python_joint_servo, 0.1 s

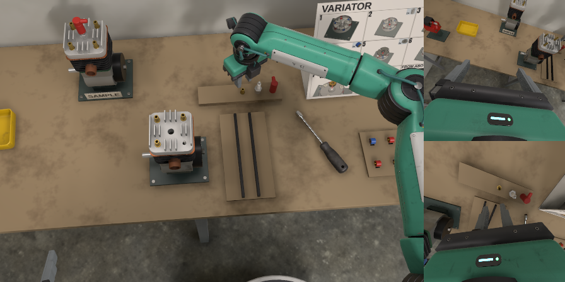R joints 96 36 -99 68 -83 87 31, 734 -295 134, -1 0 -100, 0 -100 0, 26. L joints 50 58 -6 124 -105 95 20, 546 351 363, 72 -29 -64, -38 -93 -1, 110. Torso joints 557. Base. Camera 305 87 1113, 31 -20 -93, -55 -83 -1
right.servo_j([1.676, 0.630, -1.725, 1.180, -1.452, 1.519, 0.535])
right.gripper.move(0.026)
left.servo_j([0.870, 1.020, -0.100, 2.168, -1.831, 1.652, 0.349])
left.gripper.move(0.110)
torso.move(0.557)
base.move(0.000, 0.000, 0.000)

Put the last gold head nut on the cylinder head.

right.servo_j([1.615, 0.613, -1.729, 1.099, -1.472, 1.472, 0.343])
